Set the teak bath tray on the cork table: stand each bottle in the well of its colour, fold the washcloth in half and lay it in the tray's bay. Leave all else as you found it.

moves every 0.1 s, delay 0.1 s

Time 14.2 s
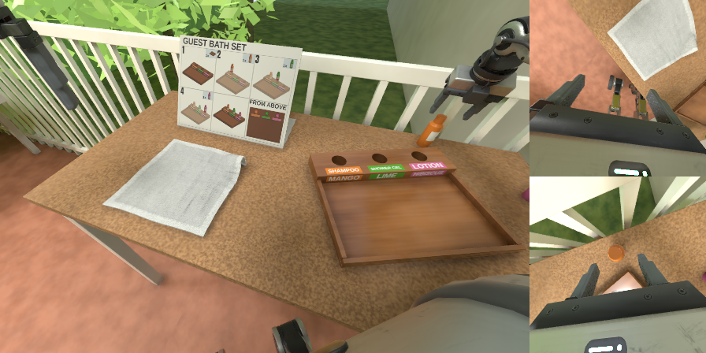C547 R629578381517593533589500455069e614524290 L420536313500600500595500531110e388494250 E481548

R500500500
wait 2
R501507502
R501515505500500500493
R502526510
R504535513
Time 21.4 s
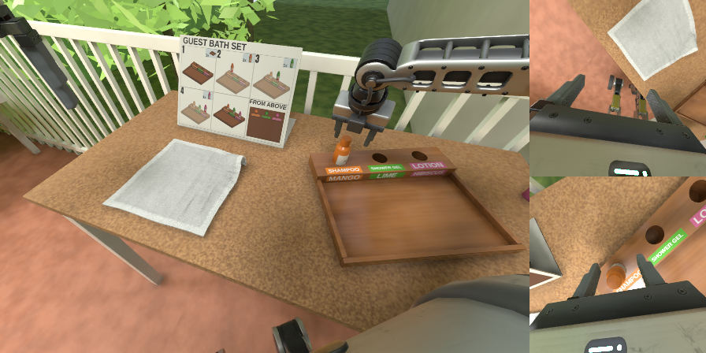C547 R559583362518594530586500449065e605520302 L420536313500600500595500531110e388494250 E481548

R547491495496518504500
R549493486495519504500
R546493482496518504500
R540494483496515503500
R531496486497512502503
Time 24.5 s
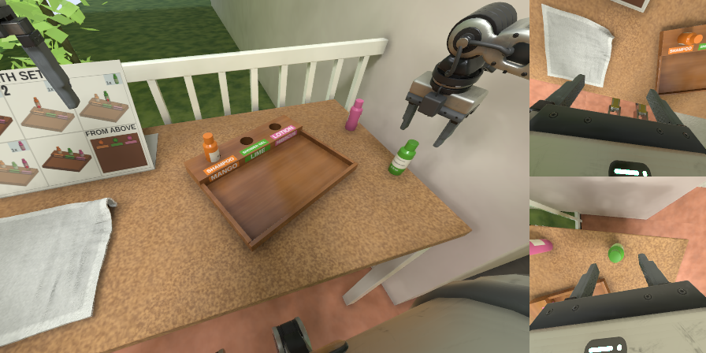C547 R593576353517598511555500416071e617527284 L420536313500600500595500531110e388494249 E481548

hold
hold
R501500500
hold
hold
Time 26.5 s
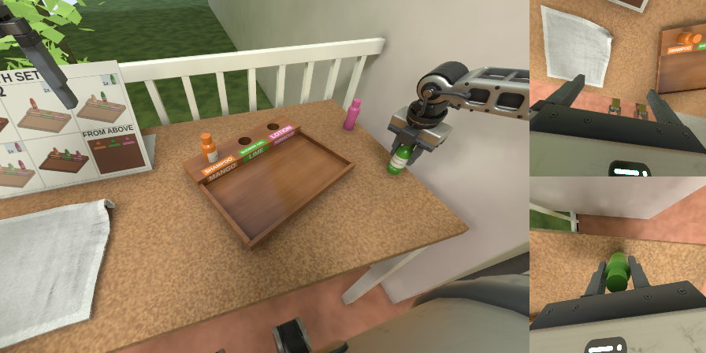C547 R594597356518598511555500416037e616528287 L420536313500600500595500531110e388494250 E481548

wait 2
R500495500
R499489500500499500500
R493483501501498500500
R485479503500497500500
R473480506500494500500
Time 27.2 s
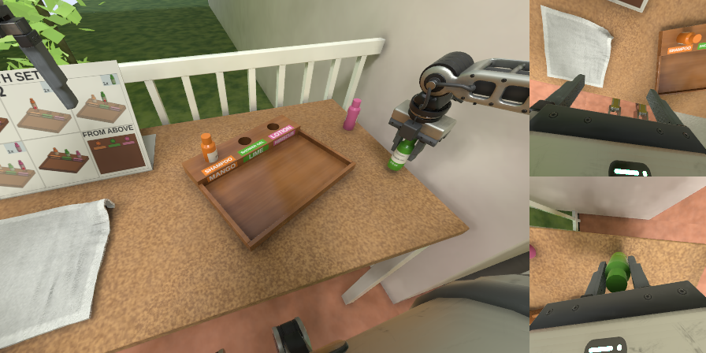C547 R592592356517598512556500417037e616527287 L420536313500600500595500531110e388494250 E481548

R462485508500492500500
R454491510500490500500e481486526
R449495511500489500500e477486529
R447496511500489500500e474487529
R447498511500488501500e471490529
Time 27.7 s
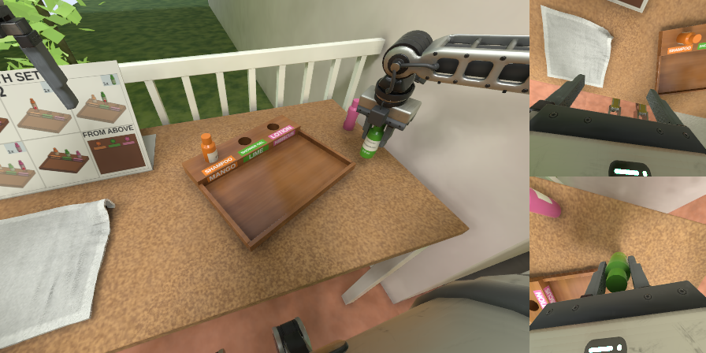C547 R569586362515598515569500428037e608522298 L420536313500600500595500531110e388494250 E481548

R447497512500488500500e468490528
R447497511500489500500e465491527
R447497511500489500500
R447497511500488501500
R447497511500488501500
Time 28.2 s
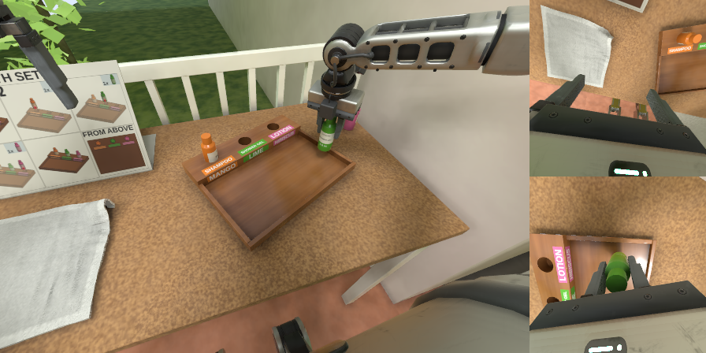C547 R540584368512598517583499445037e591517313 L420536313500600500595500531110e388494250 E481548

R447497511500488500500
R446496512500488500500
R446496511500489501500
R447497511501489501500
R449497511501489500500
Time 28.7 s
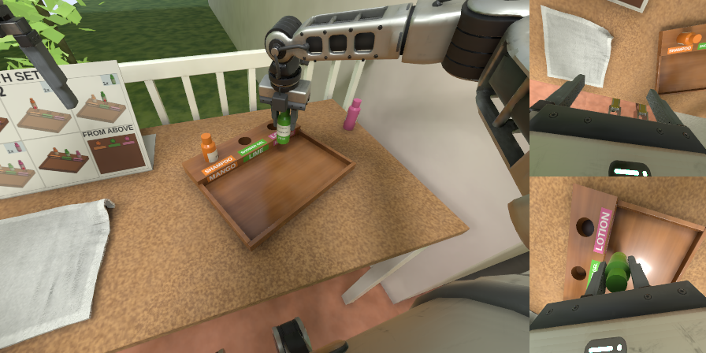C547 R511583375507598519593500464037e568517323 L420536313500600500595500531110e388494250 E481548

R454497510500490500500
R462497508500491500500
R474499505501494500500
R485499503501497501500
R494499502
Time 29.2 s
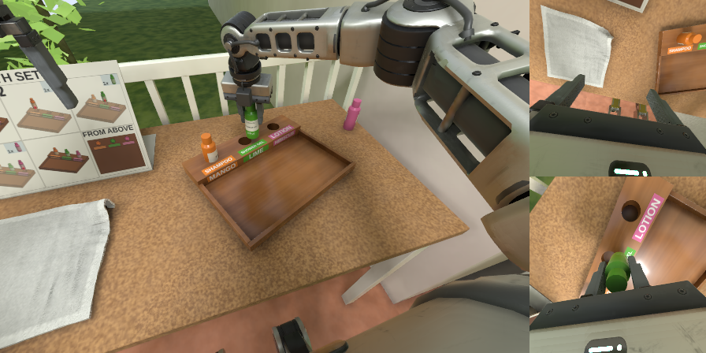C547 R491582379505598520598500479037e547519325 L420536313500600500595500531110e388494250 E481548

hold
R499500500
hold
hold
hold
R497501501
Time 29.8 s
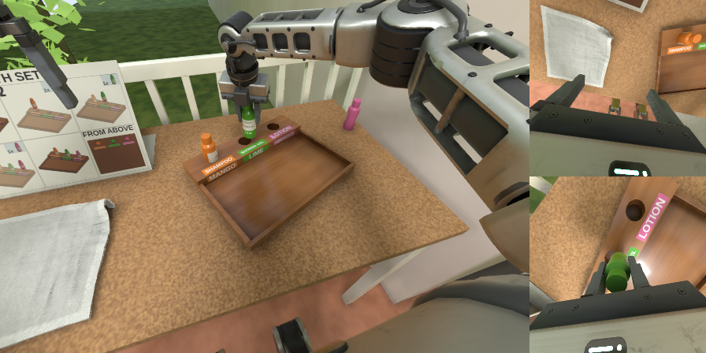C547 R490581379504598520598500479037e545520325 L420536313500600500595500531110e388494250 E481548

R493502502
R490506502
R490509502
R493513502
R496515501
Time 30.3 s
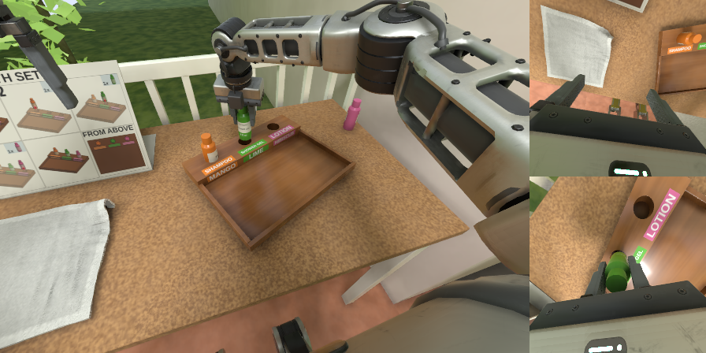C547 R486585380504598520598500479037e540522325 L420536313500600500595500531110e388494250 E481548

R499515500
R500515500
R500514500
R500512500
R500509500
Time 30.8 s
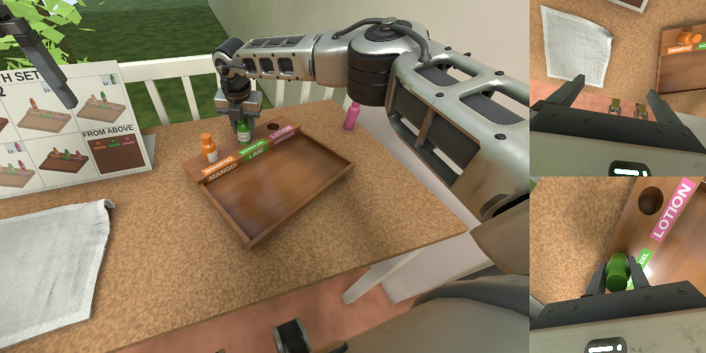C547 R485593381504598520598500479037e539526325 L420536313500600500595500531110e388494250 E481548

R500506500
hold
hold
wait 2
R500501500500499500528
hold
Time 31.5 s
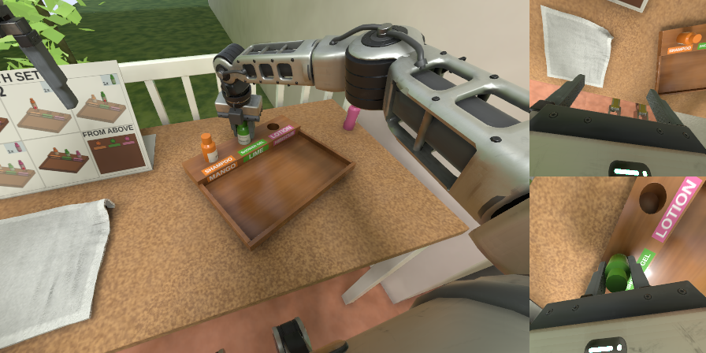C547 R485595381504598521598500479037e538527325 L420536313500600500595500531110e388494250 E481548

hold
hold
R500497500
R500492500
R500482500
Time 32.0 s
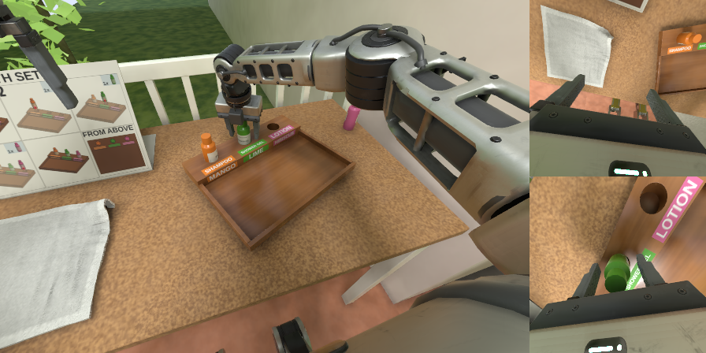C547 R485595381504598521598500480065e538527325 L420536313500600500595500531110e388494250 E481548

R500471500
R500464500e500479499
R500462500
R500468500
R500479500
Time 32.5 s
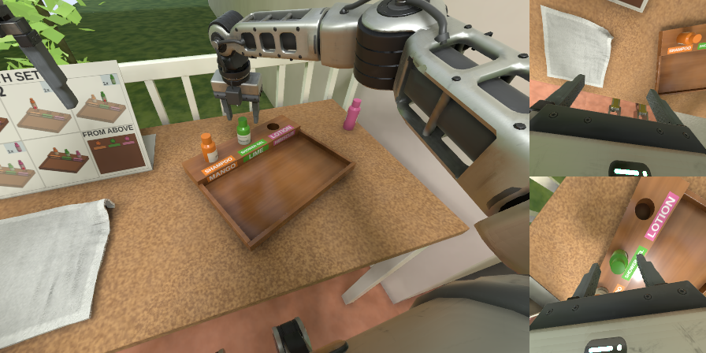C547 R485579381504598521598500480065e539519324 L420536313500600500595500531110e388494250 E481548

R500489500
R500496500
hold
R500500500
hold
B500500504
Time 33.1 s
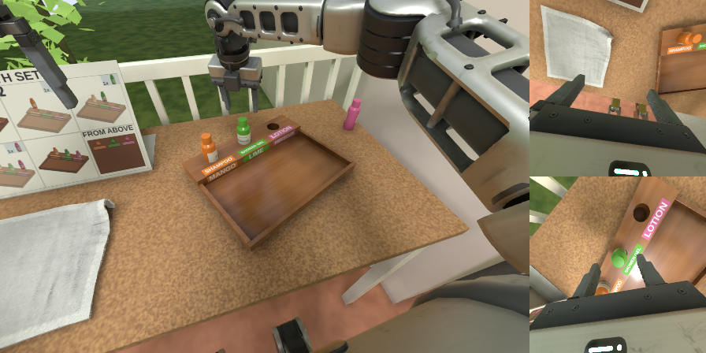C547 R485573380504598520598500480065e539516324 L420536313500600500595500531110e388494250 E481548

B500500516
B500500532
R498500499 L498500499 B500500547
B500500559
R499500500 L499500499 B500500566
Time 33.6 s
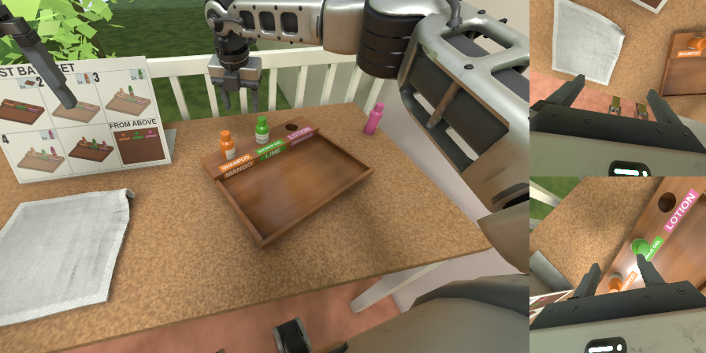C547 R485573380504598520598500480065e541516323 L420536313500600500595500531110e389494252 E481548

R499500500 B500500568
B500500565
B500500558
B500500548
B500500533
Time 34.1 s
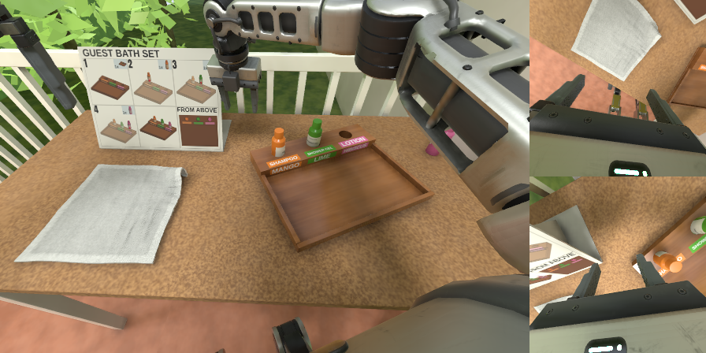C547 R485573380504598520598500480065e541516323 L420536313500600500595500531110e389494251 E481548

R502500501 L501500501 B500500516
R503500501 L502500501
hold
hold
hold
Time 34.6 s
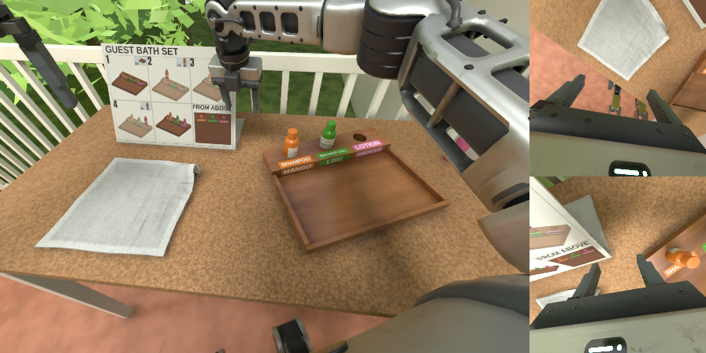C547 R485573381504598521598500480065e539516324 L420536313500600500595500531110e388494249 E481548

R505500499500501500500
R513500499500502500500
R525500498500503500500
R535500497500505500500
R546501496500507500500
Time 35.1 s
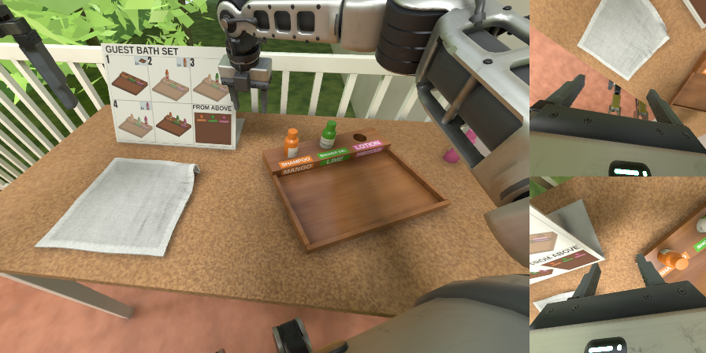C547 R493573380505598521597500477065e546515324 L420536313500600500595500531110e388494250 E481548

R552501495500508500500
R555501495499508500500
R555501495499508500503
R555501495500508500500
R555501495500508499500
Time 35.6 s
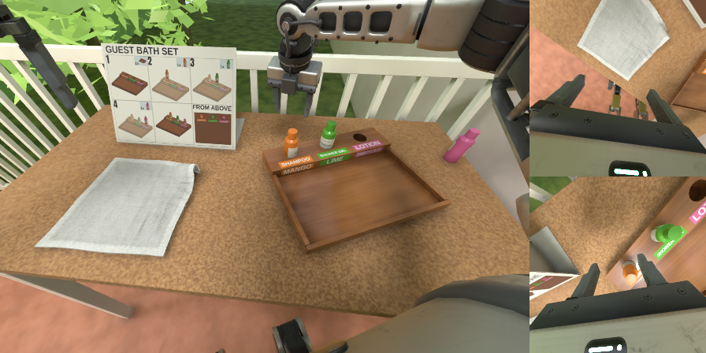C547 R521574377507598520593501463068e571514321 L420536313500600500595500531110e388494250 E481548

R555501495499508499500e538500483
R555500495499508500500e537501481
R555500495500508500500e535503480
R555501495500509500500
R554501495500509500500
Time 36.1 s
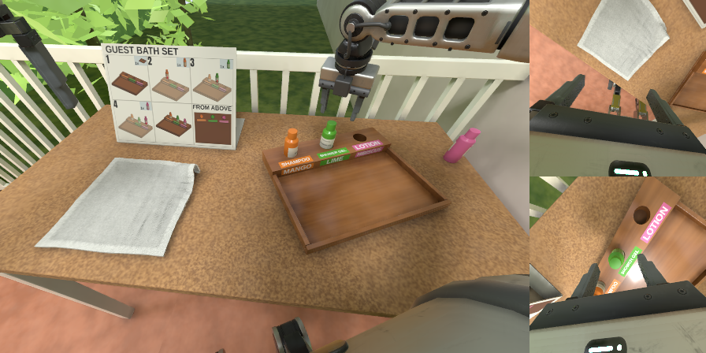C547 R554574373510598518585501447068e596515309 L420536313500600500595500531110e388494250 E481548

R555501495500508499500
R555501495500508499500
R555501495500508500503
R555500495500508500500
R555500495499508499500
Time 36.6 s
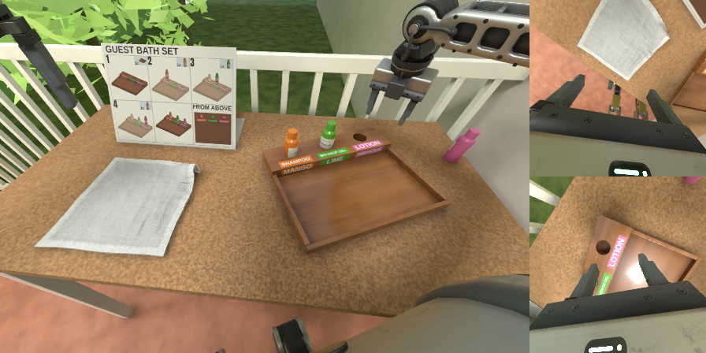C547 R584574370513598516576501435071e609521297 L420536313500600500595500531110e388494250 E481548

R555501495499508499500
R555501495500508500500
R555501495500508500500
R554500495500508499500
R554501495500509499500
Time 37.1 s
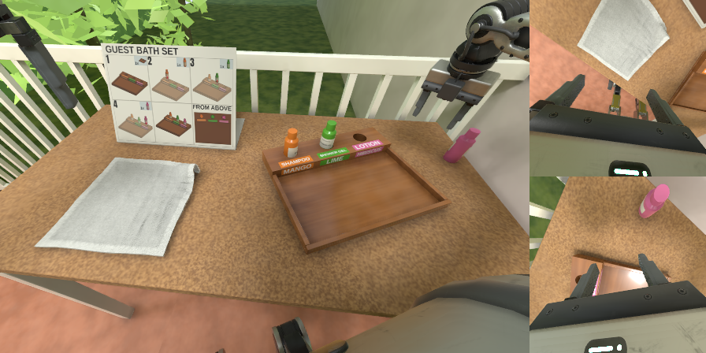C547 R611575367515598514567500425071e614524290 L420536313500600500595500531110e388494250 E481548

R553501495500508500500
R548501495500507500500
R540500496500506499500
R527500498500504499500
R515500499501502499500
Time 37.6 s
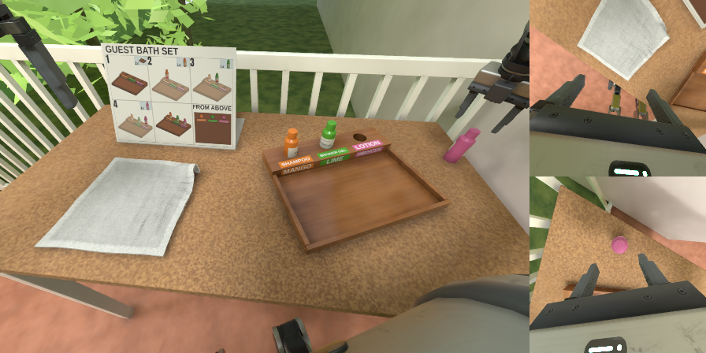C547 R636575364517598511556500417071e616526287 L420536313500600500595500531110e388494250 E481548

R506500500
R502500500500501500500
hold
R500500500
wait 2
R500507501500500500497
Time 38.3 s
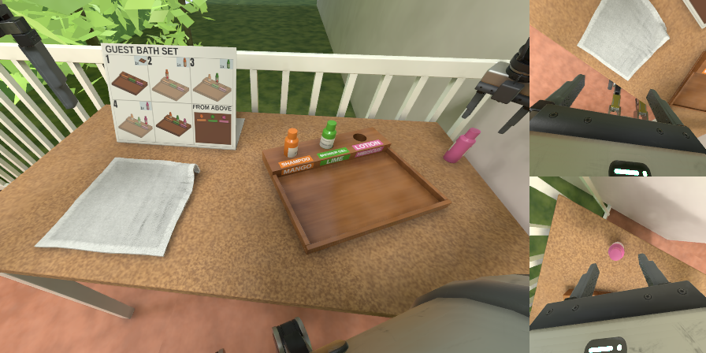C547 R639575364517598511555500416071e616526287 L420536313500600500595500531110e388494250 E481548

R501515502500500500491e498499502
R503528504e497499505
R505536506
R506538504
R504532504
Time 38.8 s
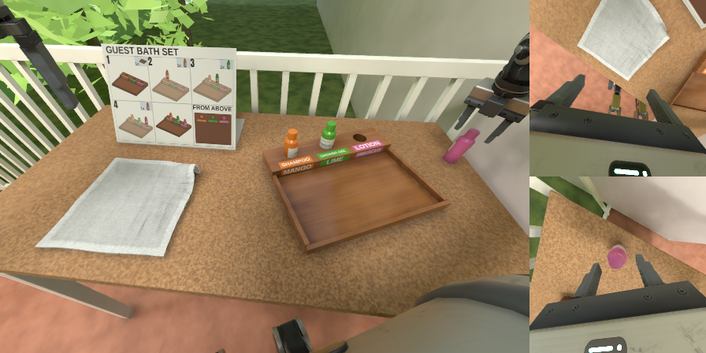C547 R640587366517598511555500416062e614526290 L420536313500600500595500531110e388494250 E481548

R503522503
R502512502
R501505500
hold
R500500500
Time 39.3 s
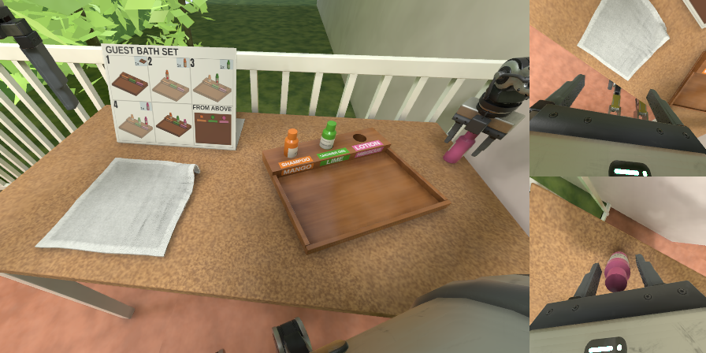C547 R642597367517598511555500416062e612528293 L420536313500600500595500531110e388494250 E481548

R500500500500500500474
R500500500
hold
R500500500500500500497
hold
hold
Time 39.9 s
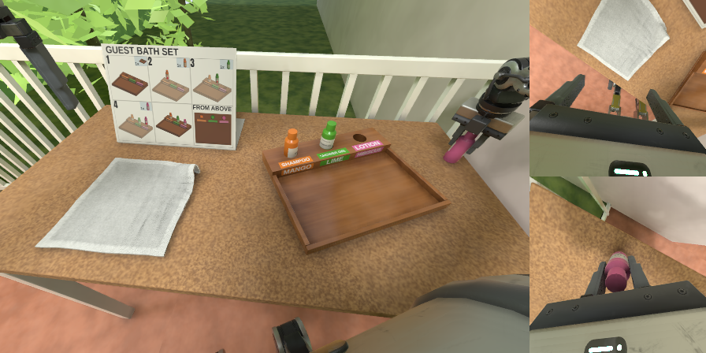C547 R642597367517598511555500416036e612528293 L420536313500600500595500531110e388494250 E481548

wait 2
R500495500
R499489500
R495481501
R489475502
R479472505
R470472507
